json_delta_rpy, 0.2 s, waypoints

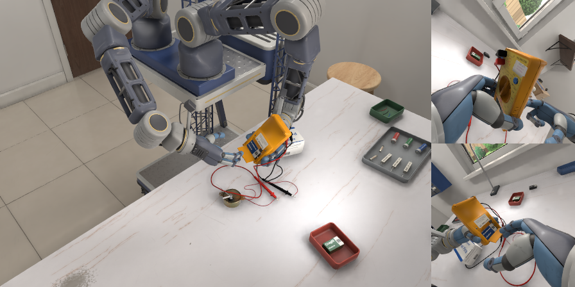R 382 452 136, -92 -8 -38, 6 94 -34, 58, tips 12 4 104, 20 75 105, 6 75 105, -9 34 55. L 324 502 126, 98 -21 5, -21 -94 28, 65, tips 10 1 104, 16 -78 106, 4 -77 105, -10 -77 102. Camera 914 975 791, -51 -56 -66, -73 68 -1

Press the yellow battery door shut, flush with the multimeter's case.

{"right": {"position": {"x": 4.0, "y": -4.8, "z": -16.8}, "thumb": {"thumb_x": -0.1, "thumb_y": 0.4, "thumb_z": -0.1}, "index": {"index_x": 0.0, "index_y": 0.1, "index_z": 0.0}, "middle": {"middle_x": 0.0, "middle_y": -0.3, "middle_z": 0.1}, "ring": {"ring_x": 0.0, "ring_y": 0.0, "ring_z": 0.1}}, "left": {"position": {"x": -0.2, "y": 0.2, "z": 0.2}, "grip": 0.63, "thumb": {"thumb_x": 3.0, "thumb_y": -37.4, "thumb_z": -5.0}, "index": {"index_x": 0.8, "index_y": 16.9, "index_z": 1.1}, "middle": {"middle_x": -0.5, "middle_y": 9.5, "middle_z": -0.5}, "ring": {"ring_x": 0.0, "ring_y": 4.9, "ring_z": 0.0}}}
